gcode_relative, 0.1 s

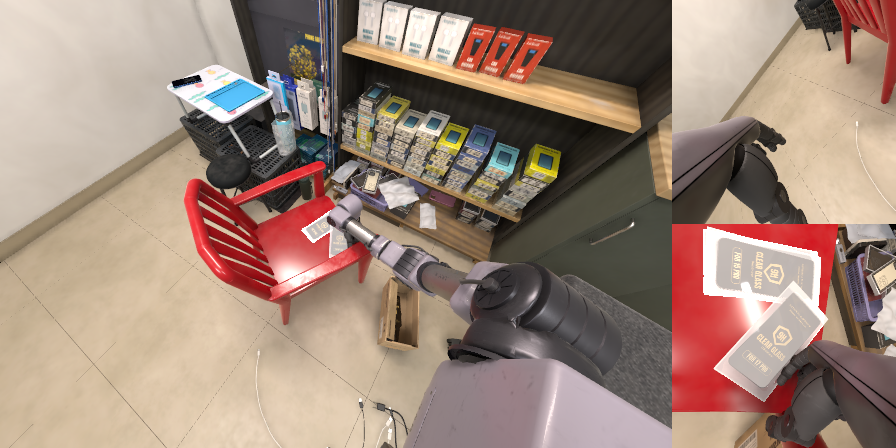R 383 -420 342, -51 53 -67, 33 -60 -73, 25, tips 15 19 124, 23 74 126, 5 44 74, -11 40 66, -27 38 60. L 320 330 527, -12 19 -97, -99 4 13, 96, tips 15 12 123, 26 -105 124, 5 -106 125, -16 -106 122, -40 -102 103. Base. Head -54 59. Camera 200 -55 1207, 30 -42 -85, -81 -58 0

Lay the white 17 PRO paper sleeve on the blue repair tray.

T1 G91 G1 X0.1 Y-5.7 Z-0.1 A0.6 B-0.5 C3.4 S28.7
